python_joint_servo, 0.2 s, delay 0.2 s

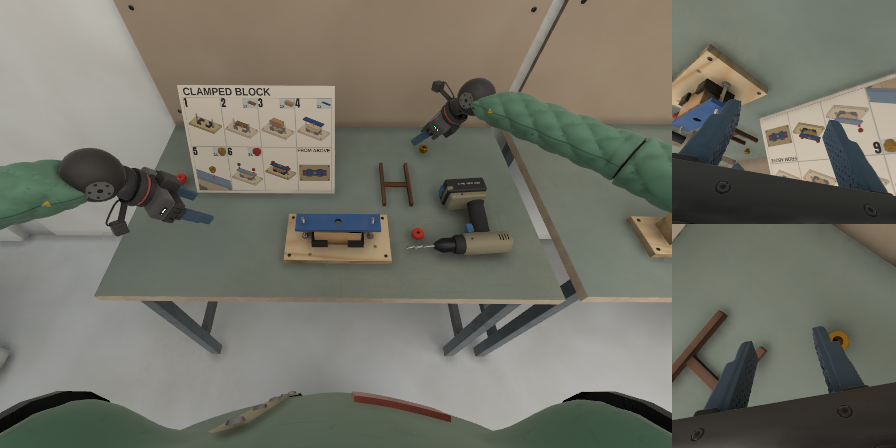R joints 61 48 -74 87 -100 52 -17, 908 -258 885, 34 42 -85, 78 -63 0, 51. L joints 52 81 -73 134 -110 45 2, 568 308 965, 34 -44 -83, 79 61 0, 75. Torso joints 763. Base. Head 0 54. Camera 135 1 1512, 58 0 -82, 0 -100 0
right.servo_j([1.073, 0.837, -1.292, 1.521, -1.738, 0.904, -0.295])
right.gripper.move(0.051)
left.servo_j([0.911, 1.414, -1.281, 2.336, -1.927, 0.782, 0.040])
left.gripper.move(0.075)
torso.move(0.763)
base.move(0.000, 0.000, 0.000)
head.move(0.001, 0.948)

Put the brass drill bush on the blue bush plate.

right.servo_j([1.083, 0.810, -1.289, 1.400, -1.724, 0.871, -0.301])
left.servo_j([0.911, 1.415, -1.282, 2.336, -1.928, 0.781, 0.040])
head.move(0.002, 0.947)
